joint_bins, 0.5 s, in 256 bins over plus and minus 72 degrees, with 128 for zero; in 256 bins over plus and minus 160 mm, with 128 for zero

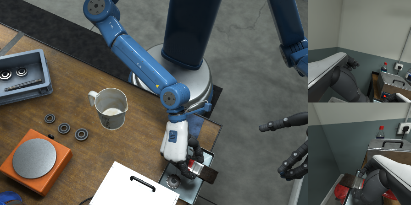R joints 64 -4 -83 67 30 -46 98, 801 371 941, 0 61 -79, 100 -1 -1, 27, tips 24 33 177, 22 100 178, 9 64 89, -14 61 79, -31 59 72. L joints 6 38 29 111 61 -61 34, 721 552 1162, 56 -57 -60, -82 -50 -29, 136, tips 21 15 175, 30 -148 177, 6 -149 178, -18 -150 173, -40 -147 146. Torso joints 457. Camera 1229 332 2029, -47 -17 -86, -45 89 7

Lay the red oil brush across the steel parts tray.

129 125 124 122 130 132 129 23 128 128 128 128 128 128 128 128 128 128 128 128 128 128 128 128 128 128 128 128 128 128 255 128 128 128 128 128 128 128 128 128 128 128 128 128 128 128 129
